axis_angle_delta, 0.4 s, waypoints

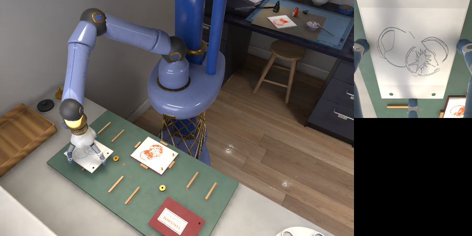R 514 -194 67, 0 0 -100, -72 70 1, 137, tips 0 -77 147, 66 38 147, -66 38 147. Base. Camera 965 325 949, -63 -21 -75, -33 95 0

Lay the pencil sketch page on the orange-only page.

position: -3.5 8.7 0.1; rotation: 0.91 -0.39 0.09 0.7; gripper: 12.2; thumb: 0.0 0.4 0.1; index: -0.4 -0.3 0.1; middle: 0.4 -0.2 0.1
base: 0.0 0.0 0.0
